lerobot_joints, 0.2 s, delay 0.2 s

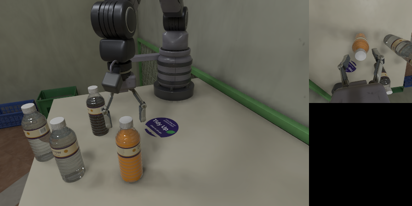R joints 34 54 76 0 50 -34, 451 -302 923, 1 0 -100, 0 -100 0, 62. Camera 796 -336 1142, -85 25 -47, 29 96 -2
{"j1.pos": 33.9, "j2.pos": 53.6, "j3.pos": 76.5, "j4.pos": 0.2, "j5.pos": 49.7, "j6.pos": -34.0, "grip.pos": 67}

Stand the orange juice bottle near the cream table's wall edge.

{"j1.pos": 33.9, "j2.pos": 53.7, "j3.pos": 76.4, "j4.pos": 0.2, "j5.pos": 49.6, "j6.pos": -34.0, "grip.pos": 24}
